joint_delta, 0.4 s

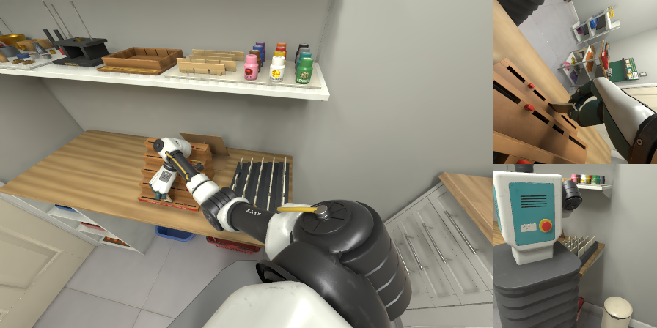R joints 45 -1 61 45 -103 -121, 583 -88 87, 38 26 -89, -56 83 0, 1, tips 15 38 124, 24 55 125, 6 54 125, -10 43 56, -22 42 51. Torso joints 441. Base. Head -45 46. Camera 51 -60 686, 49 -49 -72, -70 -71 0

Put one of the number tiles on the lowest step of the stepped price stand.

R496500505500500503499t499511496i499495498m499493496r499501499l500500500 B500500500 E501500
